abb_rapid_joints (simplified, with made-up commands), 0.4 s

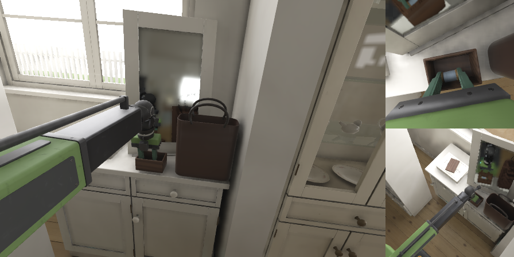R joints 4 226 1 -79 -6, 844 -47 30, 19 0 -98, 3 -100 0, 43. Torso joints 469. Camera 179 -276 471, 93 7 -36, 10 -99 8
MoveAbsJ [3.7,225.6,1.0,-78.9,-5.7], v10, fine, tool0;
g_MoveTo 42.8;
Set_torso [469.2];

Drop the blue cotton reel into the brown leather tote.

g_MoveTo 33.0;
Set_torso [492.7];
